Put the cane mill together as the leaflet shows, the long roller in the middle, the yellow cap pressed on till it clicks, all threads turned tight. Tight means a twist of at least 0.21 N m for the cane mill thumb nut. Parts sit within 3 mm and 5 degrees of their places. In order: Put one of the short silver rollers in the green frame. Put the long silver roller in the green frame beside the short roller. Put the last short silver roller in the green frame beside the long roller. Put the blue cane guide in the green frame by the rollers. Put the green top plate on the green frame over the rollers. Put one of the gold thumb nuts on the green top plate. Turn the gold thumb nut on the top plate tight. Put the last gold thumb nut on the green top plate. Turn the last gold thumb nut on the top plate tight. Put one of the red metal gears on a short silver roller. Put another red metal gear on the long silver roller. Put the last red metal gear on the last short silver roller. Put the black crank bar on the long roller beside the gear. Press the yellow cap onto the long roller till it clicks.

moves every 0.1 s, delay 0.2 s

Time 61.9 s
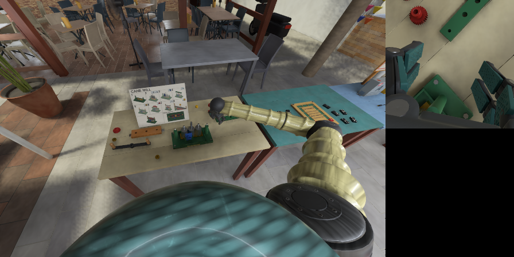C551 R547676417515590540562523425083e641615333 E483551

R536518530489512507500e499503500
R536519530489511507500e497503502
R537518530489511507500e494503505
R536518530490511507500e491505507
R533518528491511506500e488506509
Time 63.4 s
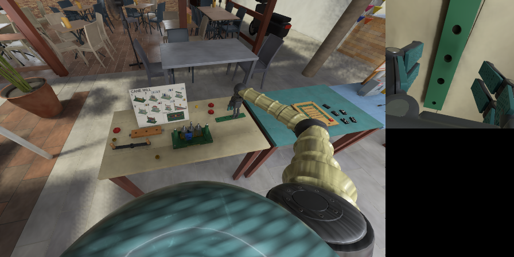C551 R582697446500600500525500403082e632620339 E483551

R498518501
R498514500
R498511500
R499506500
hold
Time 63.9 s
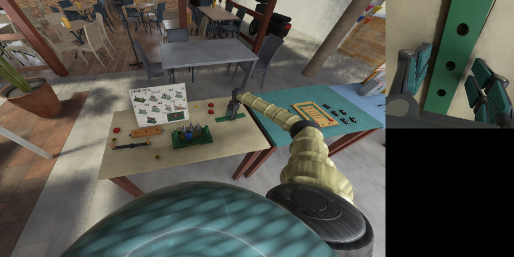C551 R581707447500600500525500403063e629624340 E483551

R500499499
R500499499500500499460
R500499499500500499460
R499499500500500500460
R499500500500500500460
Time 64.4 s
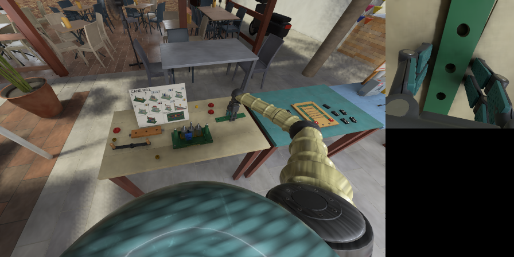C551 R581707447500600500525500403046e629624340 E483551

R499500500500500500490
R499500500500500500490
R499500500500500500490
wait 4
R498490499e503500497
R494480497
R482470492
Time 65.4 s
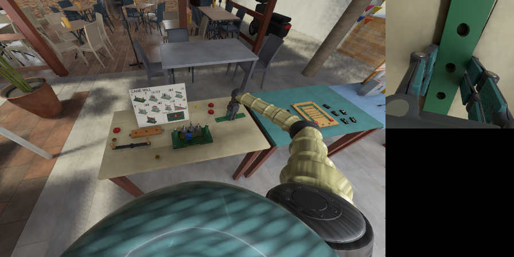C551 R581707447500600500525500403044e629624340 E483551

R469464485
R460466481500501500500
R457470480e498499502
R455473480
R456473480500501500500
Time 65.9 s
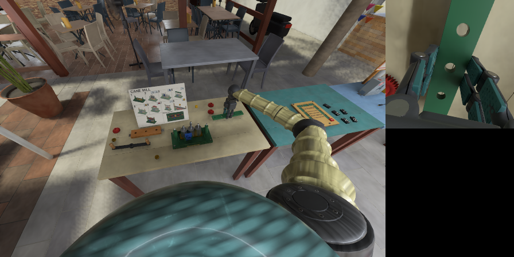C551 R567694440501600500523500403044e630621340 E483551

R457472479
R459473480e492501506
R459474481500500501500
R458475480
R457473480500501500500
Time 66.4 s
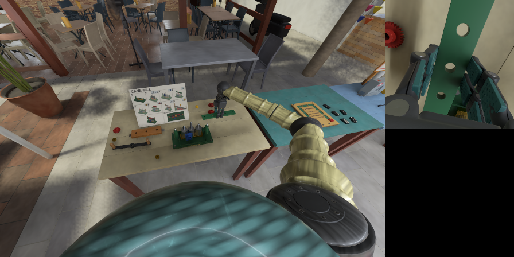C551 R545681429501600500522500402044e627621343 E483551

R456472479e486490515
R457472480e485489516
R458473480500501501500
R458474480
R457474479
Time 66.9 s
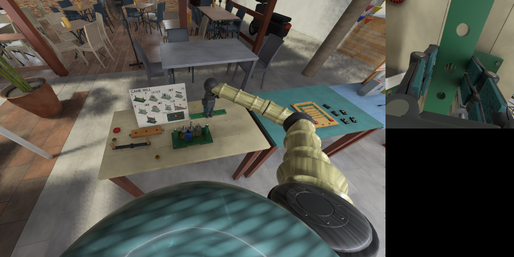C551 R523669419501600501521500402044e619618350 E483551

R458479480500500500500e475503514
R462486482
R471495486
R481501491500500500500
R491501495
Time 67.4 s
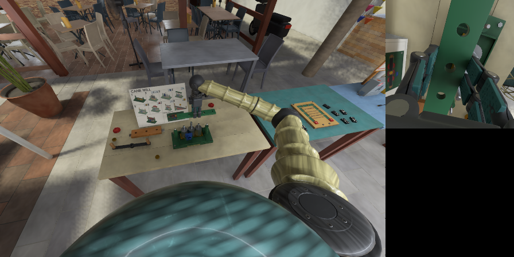C551 R502660409501600500519500402044e608619357 E483551

hold
R499496499
hold
hold
hold
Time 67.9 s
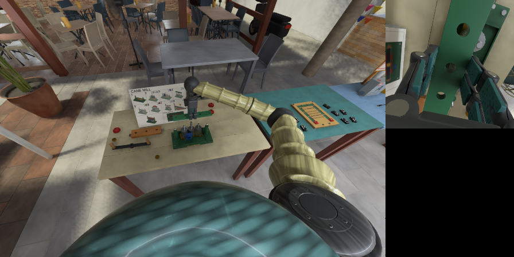C551 R498662407500600500519500402044e606620357 E483551

R499496492
R498496485
R496497479
R495497477e503506496
R496497480
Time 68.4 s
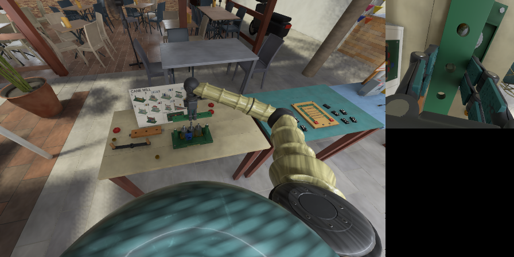C551 R498662403500600500519500402044e607620357 E483551

R497498485
R498498492
hold
hold
hold
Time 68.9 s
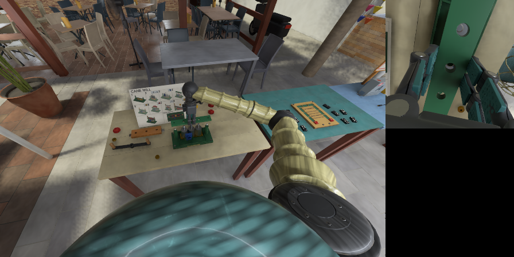C551 R496662396500600500519500402044e608622356 E483551

hold
R500499499
R500501499
R500502499
R499502499
R499502499
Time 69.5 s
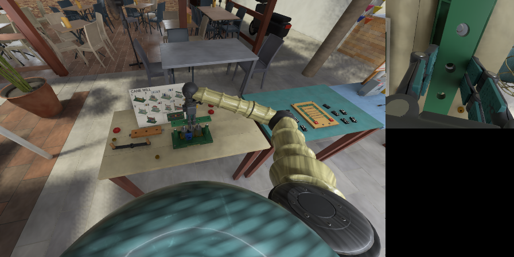C551 R496664396501600500519500402044e608622355 E483551

R499502499
R500502500
R500502500
R500502499
R500502499
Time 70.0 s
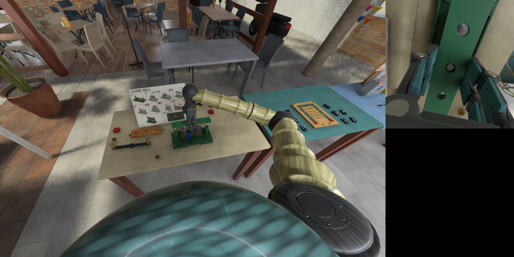C551 R496667396500600500519500402044e608623355 E483551

R500502499
R499501499
R499501499
R499502499
R500502499
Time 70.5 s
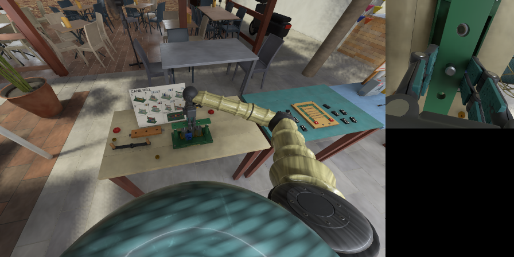C551 R496670396500600500519500402044e608624354 E483551

R500502499
R500502499
R499502499
R500501499
R500501499
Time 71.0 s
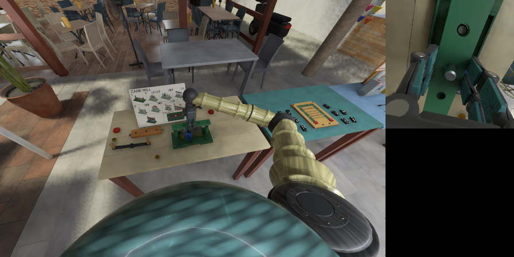C551 R496673396500600500519500402044e608625354 E483551

R500502499e500505498
R499502500
R499502500
R500502499
R500502499
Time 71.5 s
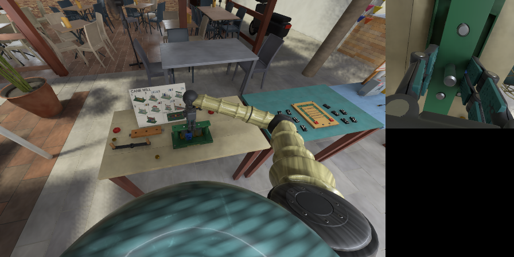C551 R496675396500600500519500402044e608627353 E483551

R500502499
R500502499
R500502499
R500501500
R500501500
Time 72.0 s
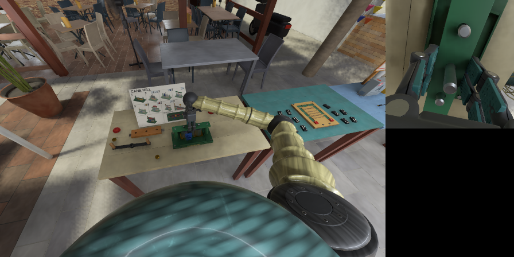C551 R496679396500600500519500402044e608628353 E483551

R500502499
R500502499
hold
hold
R500498499
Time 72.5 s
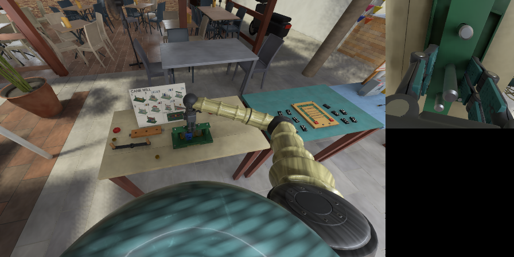C551 R496680396500600500519500402044e608628353 E483551

R500500499500500500516
hold
R500499499
hold
R500498500
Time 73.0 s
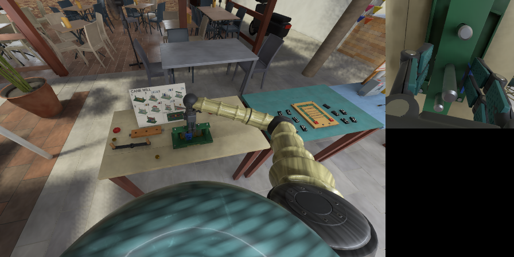C551 R497680396500600500519500402060e608628353 E483551

R500488500
R499476500
R499464499e499490505
R498459498500498500500
R494462496500488500500
